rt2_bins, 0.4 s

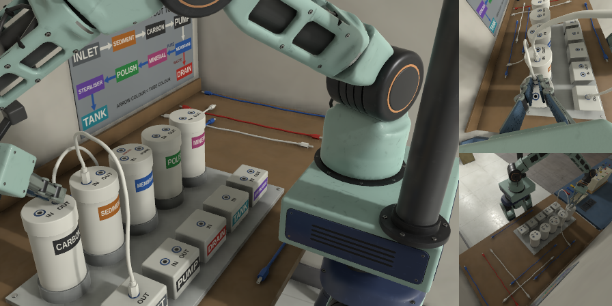R 460 279 207, 19 -68 -71, -96 -27 0, 14. Base. Camera -107 682 626, 43 -77 -48, -87 -49 1

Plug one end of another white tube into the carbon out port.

0 130 129 139 124 124 128 255 128 128 128
